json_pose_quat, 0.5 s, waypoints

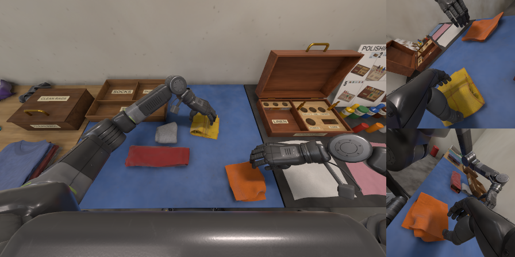R 225 -252 82, 2 13 -99, 17 98 14, 34, tips 15 22 124, 21 71 125, 4 71 125, -12 72 121, -27 73 110. L 459 -43 44, 0 -5 -100, 18 98 -4, 85, tips 15 4 124, 21 -96 125, 4 -96 125, -13 -97 122, -28 -97 106. Base. Head 0 54. Camera 81 -3 554, 55 0 -84, 0 -100 0
{"right": {"position": [0.225, -0.252, 0.082], "rotation": [0.006, 0.087, 0.994, 0.068], "gripper": 0.034, "thumb": [0.015, 0.022, 0.124], "index": [0.021, 0.071, 0.125], "middle": [0.004, 0.071, 0.125], "ring": [-0.012, 0.072, 0.121], "little": [-0.027, 0.073, 0.110]}, "left": {"position": [0.459, -0.043, 0.044], "rotation": [0.004, 0.089, 0.996, -0.023], "gripper": 0.085, "thumb": [0.015, 0.004, 0.124], "index": [0.021, -0.096, 0.125], "middle": [0.004, -0.096, 0.125], "ring": [-0.013, -0.097, 0.122], "little": [-0.028, -0.097, 0.106]}, "base": [0.000, 0.000, 0.000], "head": [0.000, 0.951]}

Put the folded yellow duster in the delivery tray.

{"right": {"rotation": [0.006, 0.087, 0.994, 0.067], "little": [-0.027, 0.074, 0.110]}, "left": {"position": [0.464, -0.026, 0.035], "rotation": [0.004, 0.079, 0.997, -0.022], "gripper": 0.084, "thumb": [0.015, 0.003, 0.124]}}
